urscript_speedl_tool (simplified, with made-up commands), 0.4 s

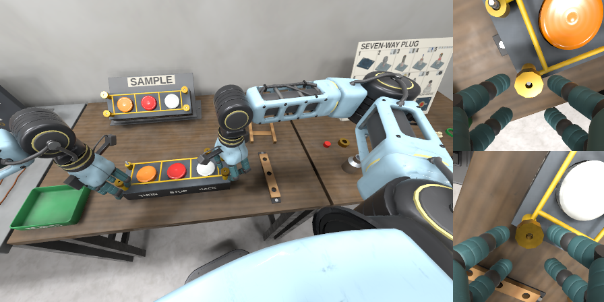R 11 432 258, 0 100 0, -59 0 81, 33, tips 18 -25 131, 19 24 131, -19 24 131, -19 -24 131. L -307 433 196, 1 100 0, 96 -1 -29, 33, tips 18 25 131, 19 -25 131, -19 -24 131, -19 24 131. Base. Camera 530, 0 80 60, 100 0 0

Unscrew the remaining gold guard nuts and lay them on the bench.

right: speedl(in_tool([0.018, -0.035, 0.002, -0.01, 0.00, 2.26]), a=5)
right: rq_move(201)
right: set_thumb([0.000, 0.012, 0.000])
right: set_index([0.000, -0.009, 0.000])
right: set_middle([0.000, -0.011, 0.000])
right: set_ring([0.000, 0.010, 0.000])
left: speedl(in_tool([0.016, -0.036, 0.002, -0.01, -0.01, 2.26]), a=5)
left: rq_move(198)
left: set_thumb([0.003, -0.009, 0.000])
left: set_index([0.000, 0.009, 0.000])
left: set_middle([0.000, 0.011, 0.000])
left: set_ring([0.000, -0.008, 0.000])
set_base([0.000, 0.000, 0.000])
